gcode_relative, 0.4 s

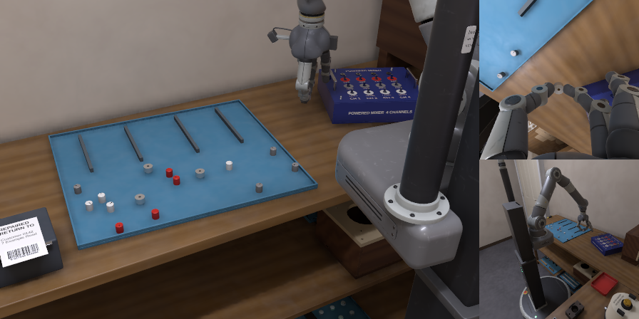R 572 22 932, 3 -3 -100, 79 -61 4, 15, tips 0 -21 176, 30 94 177, 0 17 177, -30 95 176. Base. Camera -567 600 1549, 79 -28 -55, -33 -94 0

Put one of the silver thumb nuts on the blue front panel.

G91 G1 X32.5 Y-98.2 Z13.0 A-0.1 B-0.2 C-11.6 S0.1
